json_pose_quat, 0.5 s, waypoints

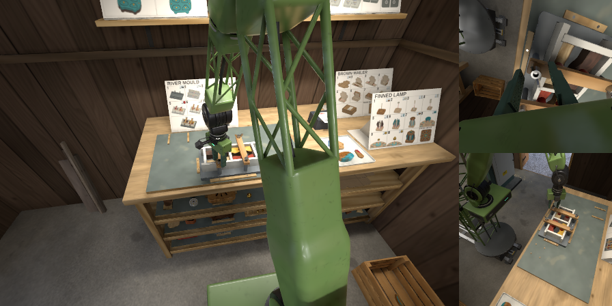R 606 134 950, 0 0 -100, 86 52 0, 46. Base. Camera 23 182 1533, 73 -11 -67, -15 -99 0
{"arm": {"position": [0.606, 0.134, 0.950], "rotation": [0.001, 0.491, 0.871, -0.001], "gripper": 0.046}, "base": [0.000, 0.000, 0.000]}

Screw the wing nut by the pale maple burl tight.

{"arm": {"position": [0.598, 0.128, 0.966], "rotation": [0.001, 0.491, 0.871, -0.002]}}
